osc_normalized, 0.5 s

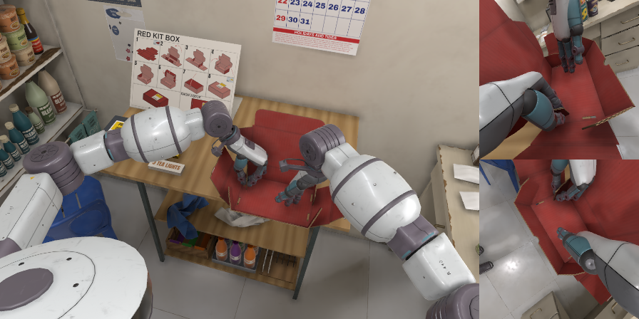R 665 -284 896, -54 -29 -79, 70 35 -62, 34, tips 72 128 92, 37 174 124, 6 190 125. L 797 -85 851, -9 6 -99, -34 94 9, 0, tips 21 -45 153, 29 -62 153, 6 -65 153. Base. Camera 75 -253 1720, 67 18 -72, 28 -96 2

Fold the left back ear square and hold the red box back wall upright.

[-0.003, -0.001, -0.001, 0.000, 0.000, 0.000, 0.68, 0.000, 0.000, 0.000, 0.000, 0.000, 0.000, 0.006, -0.001, -0.002, 0.003, -0.002, -0.050, -0.002, 0.004, 0.003, 1.00, 0.000, 0.000, 0.000, 0.000, 0.000, 0.000, 0.000, 0.000, 0.000, 0.000, 0.000, 0.000]
